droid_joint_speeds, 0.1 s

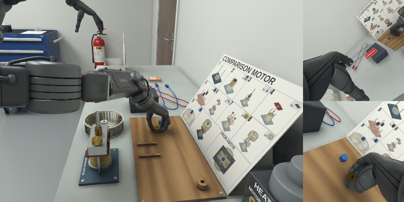R joints 85 -2 -106 59 58 -55 68, 629 92 872, 0 0 -100, 99 16 0, 20, tips 13 23 104, 18 55 105, 3 55 105, -10 51 102, -23 52 91. L joints 43 115 -20 118 107 -67 19, 383 421 1169, 0 0 -100, -100 0 0, 81, tips 13 10 103, 18 -89 104, 3 -90 105, -11 -90 102, -24 -88 86. Torso joints 704. Base. Camera 487 -562 1266, 16 90 -40, 99 -16 4

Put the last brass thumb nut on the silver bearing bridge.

[0.02, 0.00, 0.01, 0.00, 0.02, -0.01, -0.02, 0.94, 0.000, 0.000, 0.000, 0.000, 0.000, 0.000, 0.000, 0.000, 0.000, 0.000, 0.000, 0.000, 0.000, 0.000, 0.000, 0.00, 0.00, 0.00, 0.00, 0.00, 0.00, 0.00, 0.00, 0.000, 0.000, 0.000, 0.000, 0.000, 0.000, 0.000, 0.000, 0.000, 0.000, 0.000, 0.000, 0.000, 0.000, 0.000, 0.000, 0.000, 0.000, 0.00]
